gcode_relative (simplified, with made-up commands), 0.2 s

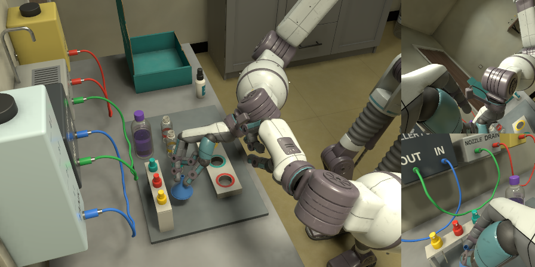R 740 159 107, 52 49 -70, 69 -72 2, 0, tips 21 47 153, 24 72 154, 8 54 83. L 610 262 264, 25 -65 -72, 4 75 -66, 9, tips 22 -37 153, 23 -79 154, 9 -54 93. Base. Camera 890 853 901, -20 -71 -67, -96 29 -2

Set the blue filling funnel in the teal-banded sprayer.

T1 G91 G1 X-1.0 Y-1.3 Z37.7 A0.1 B1.2 C-0.1 S0.4
T1 M100 (middle) 0.0 0.1 -1.2
T2 G91 G1 X0.0 Y0.0 Z0.0 A0.0 B0.0 C0.0 S9.3
